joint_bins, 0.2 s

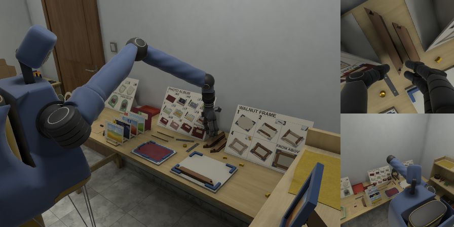R joints 114 -21 138 82 50 29 -36, 911 -294 87, 0 -7 -100, -45 -89 6, 37, tips 0 -30 176, 15 29 178, -15 29 178. Torso joints 640. Base. Camera -283 -1125 874, 65 64 -41, 69 -73 -4

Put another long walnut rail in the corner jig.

127 128 128 126 126 128 86 62 128 128 128 128 128 128 128 128 128 128 128 128 128
